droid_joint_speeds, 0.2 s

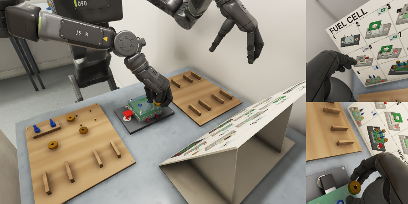R joints 86 18 -106 88 59 -44 46, 515 34 59, 0 0 -100, 77 63 -1, 28, tips 15 25 125, 24 68 126, 6 69 126, -10 41 62, -22 40 56. L joints 66 23 -36 82 24 -100 43, 618 225 235, 0 -1 -100, -94 -33 0, 96, tips 15 12 123, 21 -106 124, 4 -106 125, -13 -107 122, -28 -105 102. Torso joints 356. Base. Camera 889 -249 446, -63 45 -64, 56 83 3

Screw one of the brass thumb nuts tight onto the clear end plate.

[0.00, 0.03, 0.01, -0.37, 1.52, 0.44, -2.38, 0.71, 0.000, 0.000, 0.000, 0.000, 0.000, 0.000, 0.000, 0.000, 0.000, 0.000, 0.000, 0.000, -0.001, 0.000, 0.007, 0.00, 0.00, 0.00, 0.00, 0.00, 0.00, 0.00, 0.00, 0.000, 0.000, 0.000, 0.000, 0.000, 0.000, 0.000, 0.000, 0.000, 0.000, 0.000, 0.000, 0.000, 0.000, 0.000, 0.000, 0.000, 0.000, 0.00]
